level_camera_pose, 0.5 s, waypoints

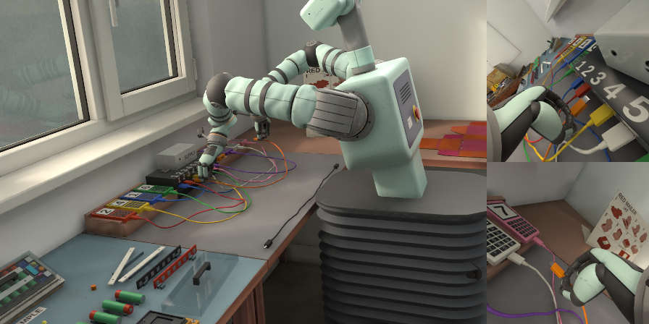R 27 504 1836, -9 99 5, 49 0 87, 0, tips 15 35 91, 16 46 93, 5 38 52. L -159 537 1530, -10 99 3, 35 1 94, 0, tips 15 -35 91, 16 -46 92, 5 -38 52. Base. Camera 573, -2 30 95, 100 8 0
R507626709491599505549500587000t500500500i500500500m500500500 L460634633490599503535501594000t500500500i500500500m500500500 B500500500

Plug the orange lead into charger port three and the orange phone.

Rt502515490i503484489m500500499 L460635633489599503535500594000t503484489i504517488m500499499
